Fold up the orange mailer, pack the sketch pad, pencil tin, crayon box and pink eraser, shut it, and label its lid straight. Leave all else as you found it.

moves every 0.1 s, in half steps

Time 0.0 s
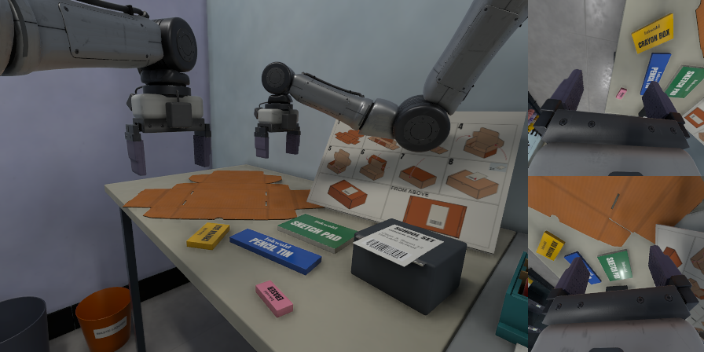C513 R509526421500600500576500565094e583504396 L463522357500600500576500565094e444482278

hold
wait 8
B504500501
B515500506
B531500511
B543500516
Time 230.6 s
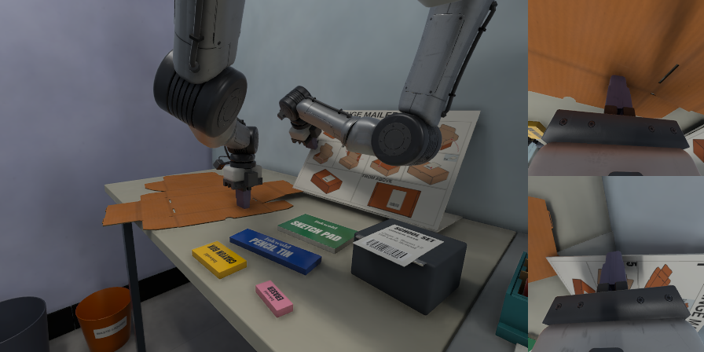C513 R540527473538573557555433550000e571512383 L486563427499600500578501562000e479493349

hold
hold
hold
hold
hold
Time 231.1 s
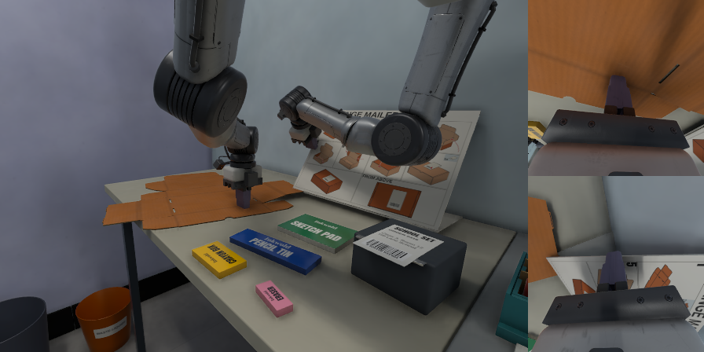C513 R540527473538573557556433550000e571512383 L486563427499600500578501562000e479493349

hold
hold
hold
hold
hold
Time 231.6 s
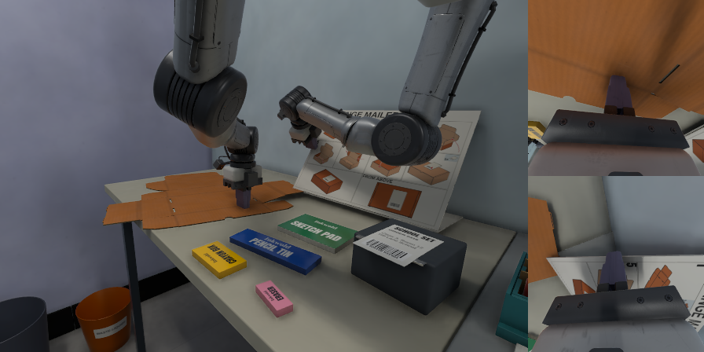C513 R540527473538573556555433550000e571512383 L486563427499600500578501562000e479493349

hold
hold
hold
hold
hold
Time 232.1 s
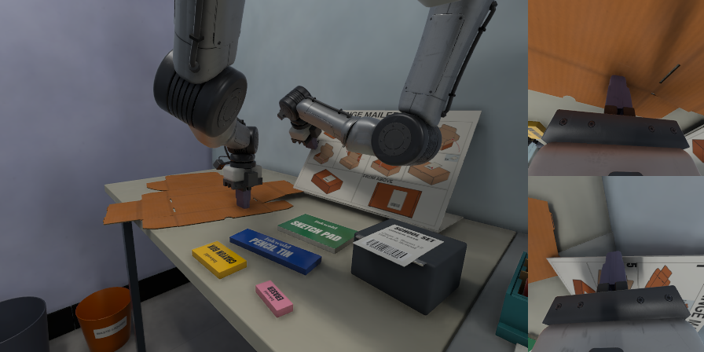C513 R540527473538573557556433550000e571512383 L486563427499600500578501562000e479492349

hold
hold
hold
hold
hold
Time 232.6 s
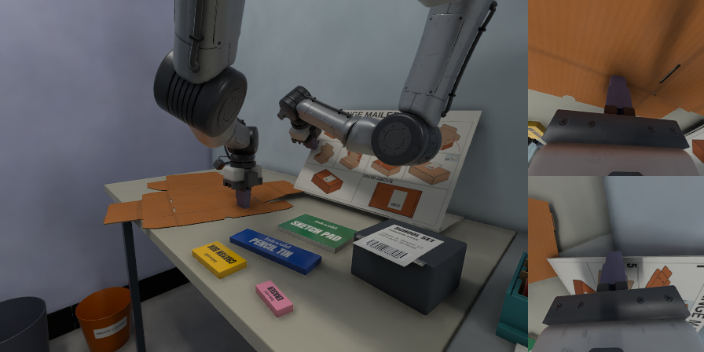C513 R540527473538573557556433550000e571512383 L486563427499600500578500562000e479492349

hold
hold
hold
hold
hold
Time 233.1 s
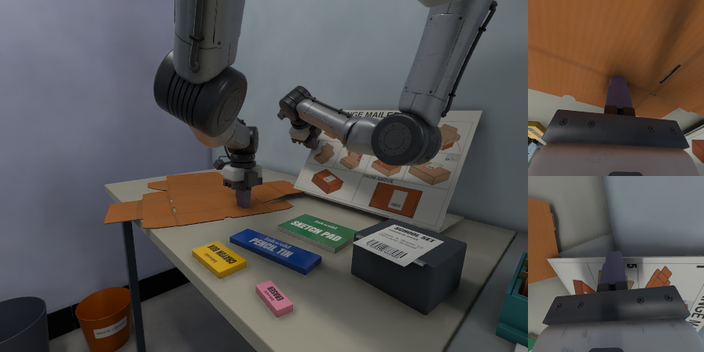C513 R540527473538573557556433550000e571512383 L486563427499600500578500562000e479492349

hold
hold
R507502502 L507496502505502503500
R509504504 L503480514510504506500
L499476535513506509500
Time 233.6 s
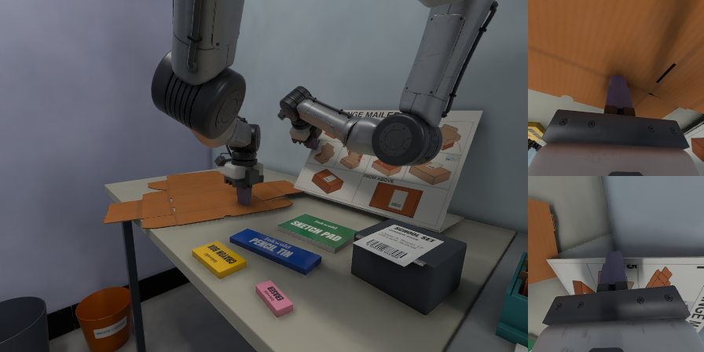C513 R540527473538573557555433550000e571512383 L486561427498600503579500561000e478493348

R509504504 L493488553513506509500
R509506504 L495508555513506509500
R510508506 L497522544510506508500
R509510504 L499526521507504504500
R512510507 L503524503
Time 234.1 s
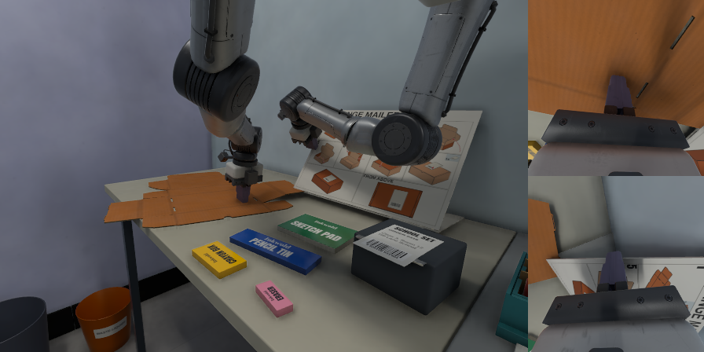C513 R540527473538573557555433550000e571512383 L484562439491599513582500557000e483487357

R514510507 L508528490500500500500
R515512509 L510534483498498499500
R516512508 L513536478495498497500
R517514510 L514536474495498497500
R519516510 L515536469495498497500
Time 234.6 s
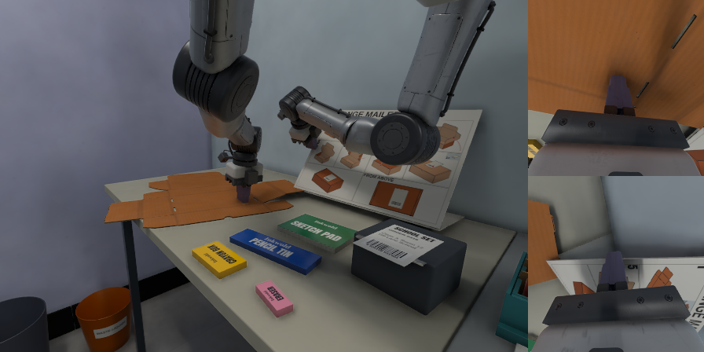C513 R540527474538573556556433549000e571512383 L485562438492599511582500557000e483487357

L516538467495498497500
R521518509 L516538467495498497500
R521518511 L518538465495498497500
L519538462493498498500
R521520509 L521538462493498498500
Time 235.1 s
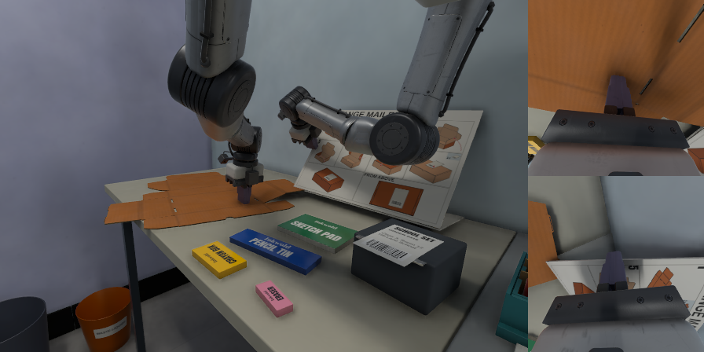C513 R540527474539573556556433549000e571512384 L486563435494599509582500557000e482489354

L521538462493498496500
L521538462
L521538460493498496500
L521538462
L521538462493498496500
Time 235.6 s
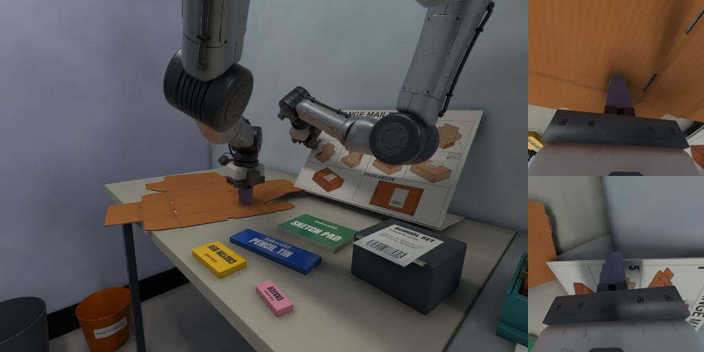C513 R540527474539573556556433549000e571512384 L487563432496600507582499558000e481491352

L523540459493496496500
L523540459493496496500
L523540459493498496500
L523540459491498496500
L523540459
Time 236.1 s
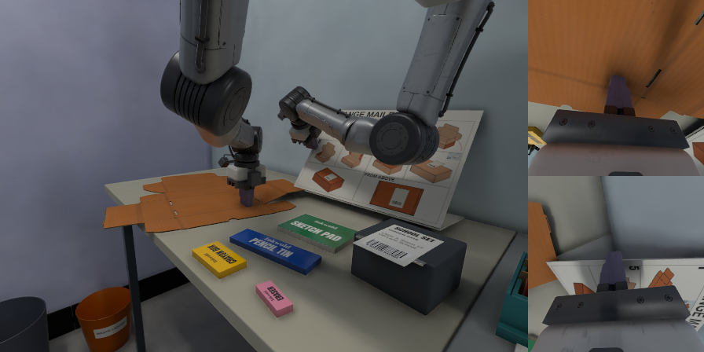C513 R540527474539573556556433549000e571512383 L488563429498600503581500559000e481493350

L524540457493498496500
L523540459493498496500
L521540462
hold
hold
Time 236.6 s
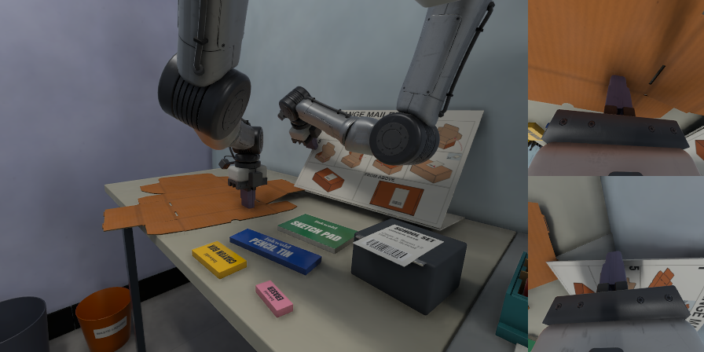C513 R540527474539573556556433549000e571512384 L489563427500600501581500559000e481494348

hold
hold
hold
hold
hold
hold
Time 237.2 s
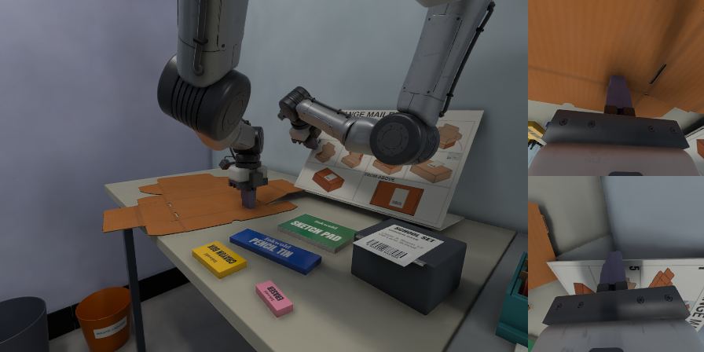C513 R540527474539573556556433549000e571512384 L490563426500600501581500559000e481494348

hold
hold
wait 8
R525520508 L505538478
R527522510 L499538473e493506487
R530526511 L494538468e487508483
